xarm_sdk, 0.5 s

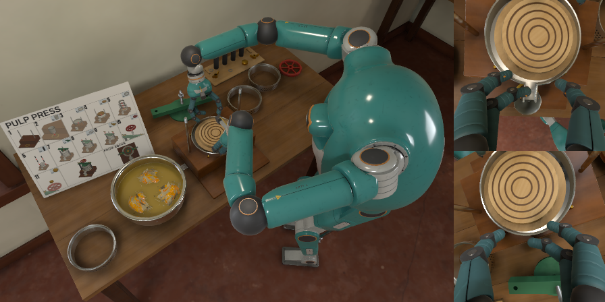R 544 -113 121, -23 28 -93, 88 47 -8, 53, tips 0 -50 147, 12 37 147, -12 4 136. L 445 19 121, 20 -28 -94, -67 -74 7, 54, tips 0 52 146, 12 -35 147, -12 -4 136. Base. Camera 365 701 1104, 6 -56 -83, -99 -14 2
right.set_servo_cartesian([544.0, -113.1, 121.5, -175.0, -20.6, 116.4])
right.set_gripper_position(360)
right.move_thumb(0.0, -50.0, 147.1)
right.move_index(11.5, 36.5, 147.2)
right.move_middle(-11.5, 4.3, 136.3)
left.set_servo_cartesian([444.8, 18.9, 121.3, 175.7, -19.5, -41.0])
left.set_gripper_position(367)
left.move_thumb(0.0, 51.9, 146.4)
left.move_index(11.5, -35.2, 147.1)
left.move_middle(-11.5, -4.2, 136.1)
base.move(0.0, 0.0, 0.0)

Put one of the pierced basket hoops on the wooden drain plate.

right.set_servo_cartesian([549.1, -118.4, 175.1, -174.9, -20.6, 116.5])
right.set_gripper_position(483)
right.move_thumb(0.0, -48.3, 145.4)
right.move_index(11.5, 37.5, 146.9)
right.move_middle(-11.5, 35.2, 146.7)
left.set_servo_cartesian([439.2, 24.0, 175.3, 175.6, -19.8, -41.0])
left.set_gripper_position(482)
left.move_thumb(0.0, 49.1, 145.4)
left.move_index(11.5, -36.4, 146.6)
left.move_middle(-11.5, -35.1, 146.5)
base.move(0.0, 0.1, 0.0)
